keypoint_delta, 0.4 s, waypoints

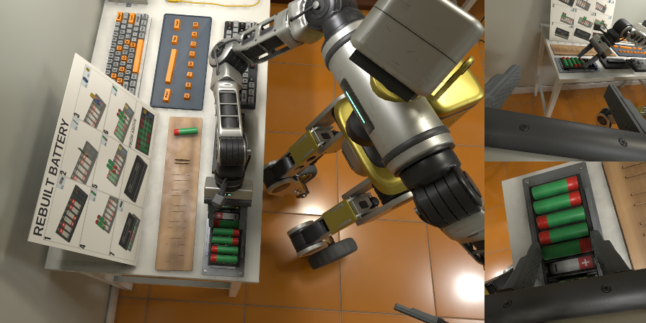R 6 1025 244, -3 82 -57, -100 0 6, 64. L 309 820 -22, -87 29 41, 41 -4 91, 110. Base. Camera 1059, 4 93 37, 100 -4 0

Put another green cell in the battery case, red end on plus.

R500500500515501499485501501 B500500500
